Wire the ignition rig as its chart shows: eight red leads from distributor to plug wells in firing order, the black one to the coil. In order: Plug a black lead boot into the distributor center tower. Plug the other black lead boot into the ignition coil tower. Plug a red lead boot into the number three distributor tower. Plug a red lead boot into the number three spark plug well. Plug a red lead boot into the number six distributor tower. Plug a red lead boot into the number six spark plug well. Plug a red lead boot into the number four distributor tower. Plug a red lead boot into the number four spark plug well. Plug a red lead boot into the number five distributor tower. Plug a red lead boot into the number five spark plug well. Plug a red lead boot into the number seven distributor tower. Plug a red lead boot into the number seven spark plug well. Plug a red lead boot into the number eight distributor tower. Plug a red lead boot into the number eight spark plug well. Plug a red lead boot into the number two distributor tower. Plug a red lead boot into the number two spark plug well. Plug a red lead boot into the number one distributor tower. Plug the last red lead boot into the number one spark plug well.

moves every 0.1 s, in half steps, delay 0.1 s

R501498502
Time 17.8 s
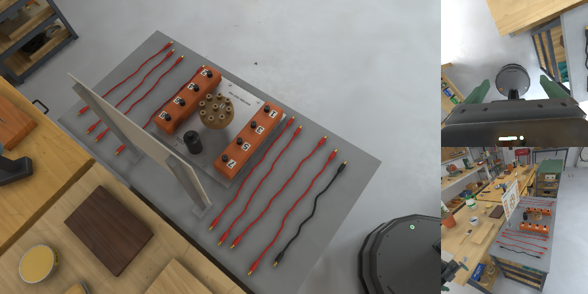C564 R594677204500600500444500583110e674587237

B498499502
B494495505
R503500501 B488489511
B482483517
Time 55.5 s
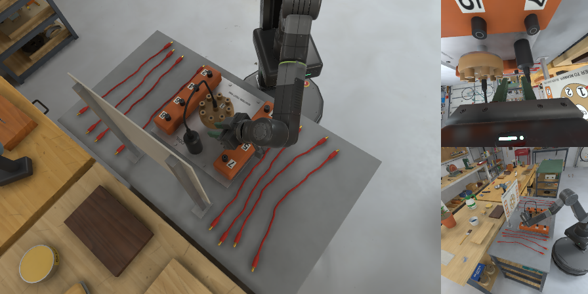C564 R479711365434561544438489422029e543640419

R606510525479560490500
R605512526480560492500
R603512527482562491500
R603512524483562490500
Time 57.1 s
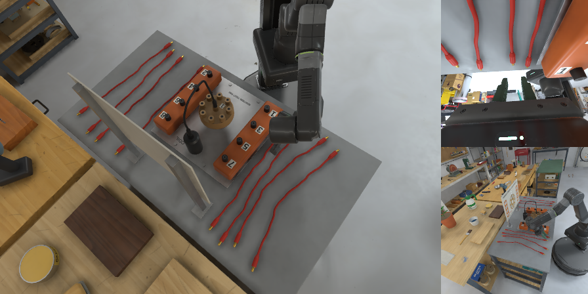C564 R548732377538576553419499559029e548637422

hold
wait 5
R499500503
hold
hold
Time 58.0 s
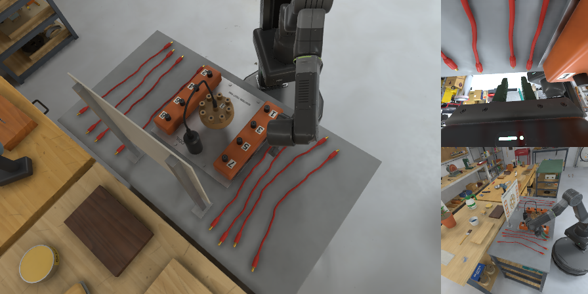C564 R548733377539576552420500559029e547638422

hold
R501516502505500497500
R501534502510502493500
R500548500508502494500
R501548502505502497500
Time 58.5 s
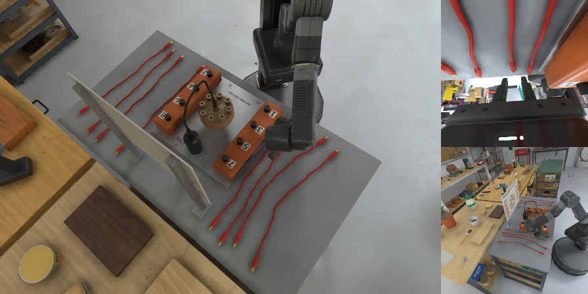C564 R548739377542572556420500560029e546642417

R502536503
R501520502502500499472
R499508503
hold
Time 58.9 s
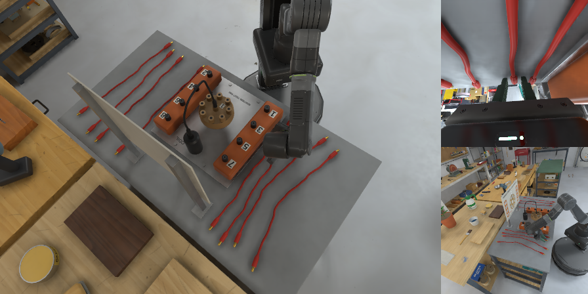C564 R548745377543570557420500560029e546645414

hold
hold
hold
R501498502
R501490502
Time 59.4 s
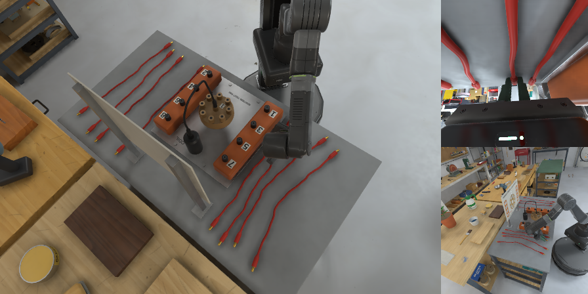C564 R548745377543570557420500560013e546645413

R501482502
R501470502
R501464502
R501474502
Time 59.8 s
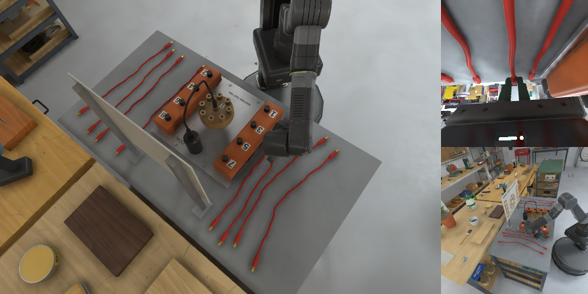C564 R548740377543570557420500560013e546644415

hold
hold
hold
hold
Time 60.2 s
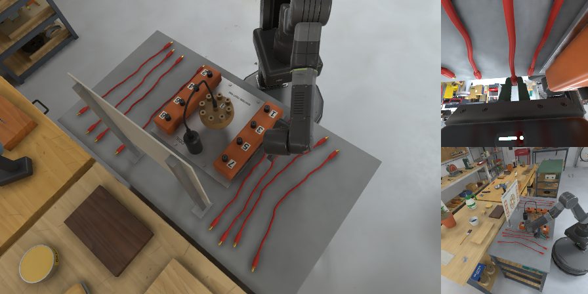C564 R548738377543570557420500560013e546643416

R498486508496502505500
R495468521493504512500
R489444537490508521500
R481424547488510532500
R466412557485512539500
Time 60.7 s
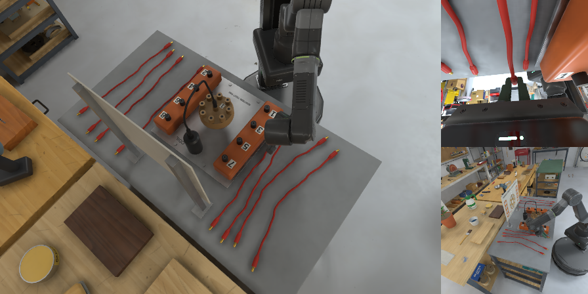C564 R547732381538576552423496563013e547635425

R452410561482514544500
R431418559479514548500
R415430553477514552500
R399446537476516553500
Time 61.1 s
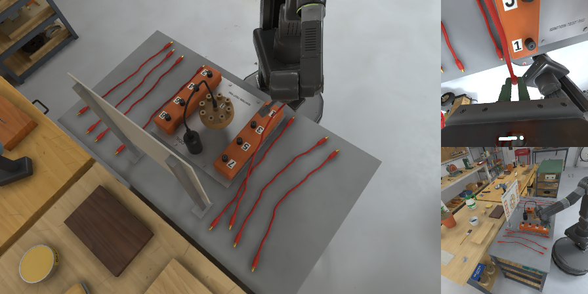C564 R534712395513592536435480574013e551618457

R390456519472518555500
R385470494469516555500
R385480469468516556500
R385488445465516555500
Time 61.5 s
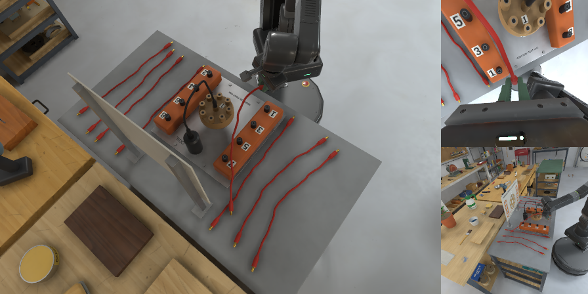C564 R513704398483597518452476584013e551615468

R388494431464514554500
R386502432462516550500
R387508441459516547500
R404518459465512538500
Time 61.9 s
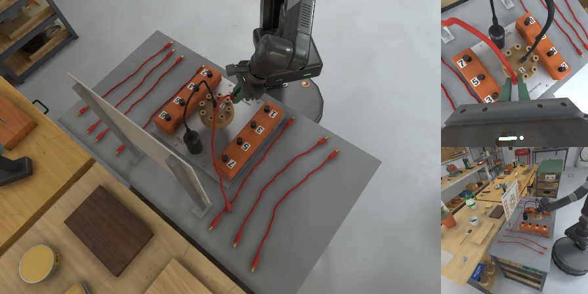C564 R486703383445583497474487596013e547617462

R427524477473510528500
R456524492482506517500
R482520498490502507500
R496510501
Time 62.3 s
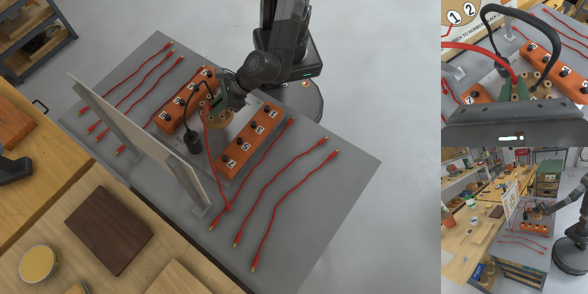C564 R472707379431572488481498598013e544618458

R499504503498500501500
R501500502
hold
hold
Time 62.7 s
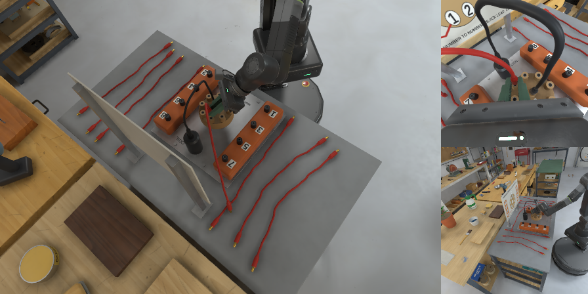C564 R472709379431571487481500598013e544619457

hold
hold
R499506503
R498512501
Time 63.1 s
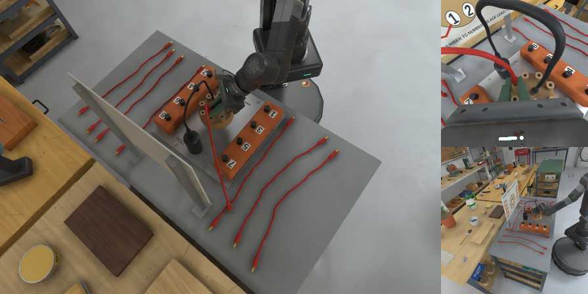C564 R472709379431571487481500598013e544619457

R500514500
R501512502
R501512502
R501510502
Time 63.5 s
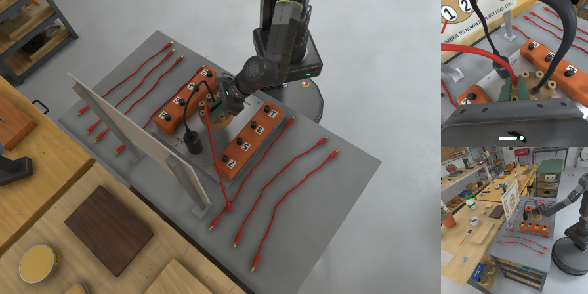C564 R471712379431571487481500598013e543619455

R501510502
hold
hold
hold
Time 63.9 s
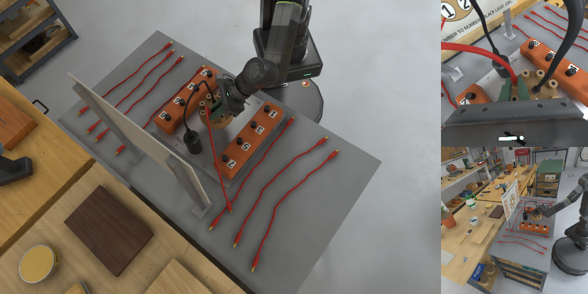C564 R472713379431571487481500598013e543620455

hold
R501506502
R501514502
R500518500
R500520500
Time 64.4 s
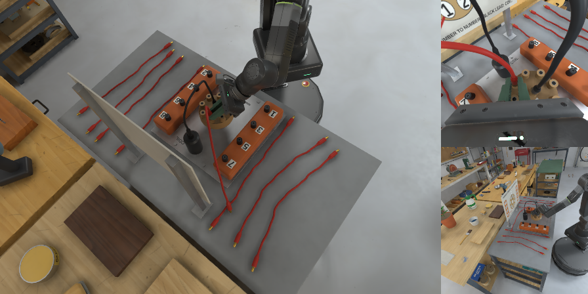C564 R472714379430570486481500598013e542620454

R500518500
hold
hold
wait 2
R500504500
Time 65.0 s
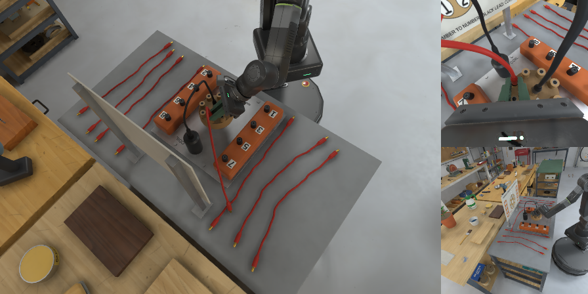C564 R472715379430570487481500598013e542620453

R500498500
R500496500
hold
hold
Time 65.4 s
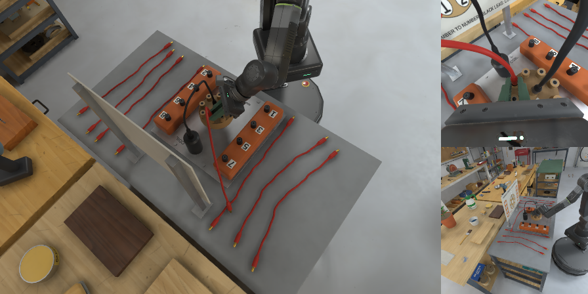C564 R472715379431571487481500598013e542620453

R501496502
hold
hold
R501496502498500501515
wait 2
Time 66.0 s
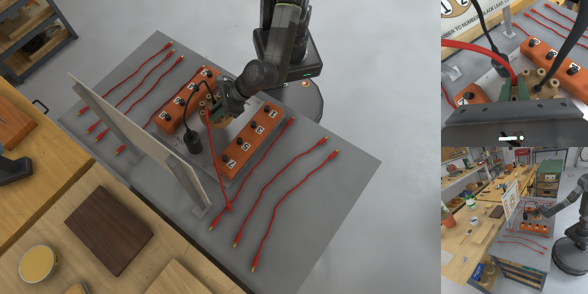C564 R472715379431571487481500598013e542620454

hold
hold
hold
R506496501
R512492504
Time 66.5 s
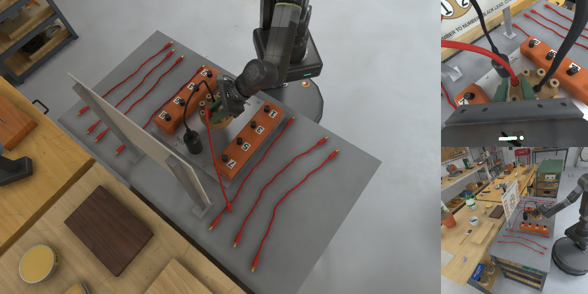C564 R472715379431571486481501598028e542620454

R524486503503498501500
R537480501507496500500
R545480491516488502508
R544484475527476504500
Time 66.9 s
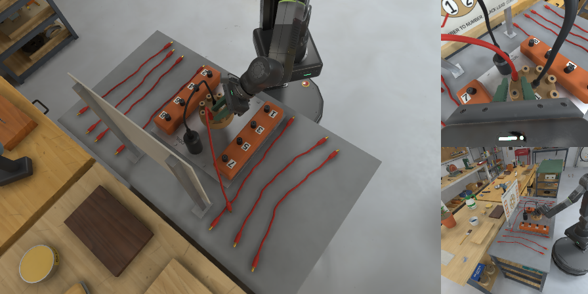C564 R476712379431571487480498598028e545619456

R538494460537468504500
R533502446544462504500
R529510436548456503500
R524516433548456503500
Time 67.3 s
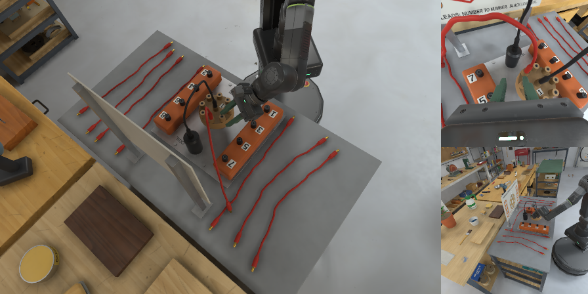C564 R486711369431572490456469584036e548622448

R523520431547456505500
R522522429547454505500
R521524428548454503500
R517524428547454505500
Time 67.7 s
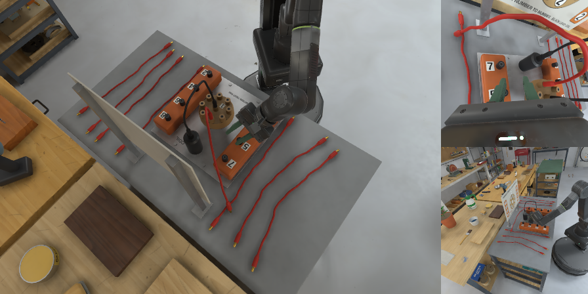C564 R490715353432573493434443549036e549630433

R517526428546454503500
R518526430546454503500
R516528431546454503500
R516528431545452506500
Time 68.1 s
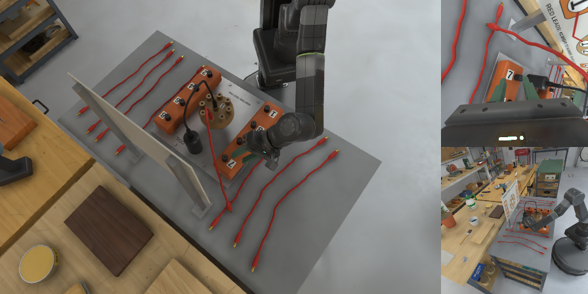C564 R494721337432573496427432502036e550640419

R513530431545452506500
R512530432544452504500
R509532431544452504500
R509530431544452504500
